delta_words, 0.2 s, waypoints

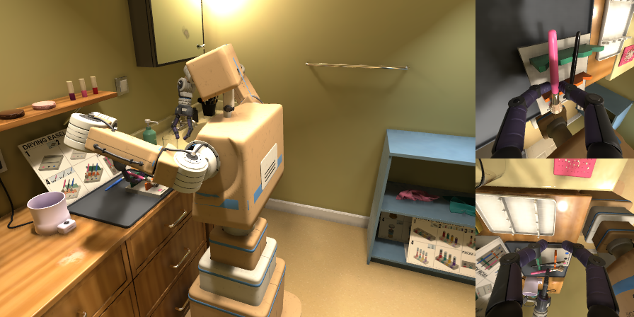R -269 492 1369, -13 94 -32, 93 0 -37, 22, tips 0 -20 146, 0 19 147. L -400 570 1109, 31 87 39, 39 -49 78, 9, tips 0 13 146, 0 -12 146. Base. Camera 640, 0 41 91, 100 1 0

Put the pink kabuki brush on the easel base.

R right 0 open 1t500499499i500501500 L down 6 tipaway 0 close 9t500494498i500509496 B500500500
